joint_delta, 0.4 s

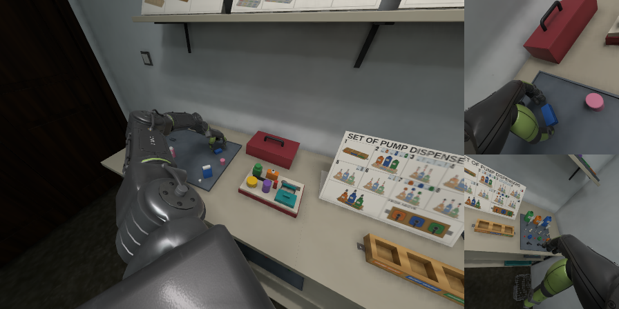R joints 120 72 -58 113 -82 115 -137, 333 -334 464, -1 0 -100, 100 0 -1, 96, tips 15 -12 123, 21 106 124, 4 106 125, -13 107 122, -28 104 102. L joints 51 89 -81 55 142 -39 -58, 370 706 43, 0 0 -100, -100 -3 0, 52, tips 15 -14 124, 24 -80 125, 6 -80 125, -10 -40 66, -22 -39 59. Torso joints 461. Base. Head 58 40. Camera 66 73 589, 41 64 -65, 85 -53 0

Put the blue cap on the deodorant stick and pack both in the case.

Rt500500500i500500500r500500500 L478482491482544516464501t500500500i500500500m500500500r500500500l500500500 B500500500
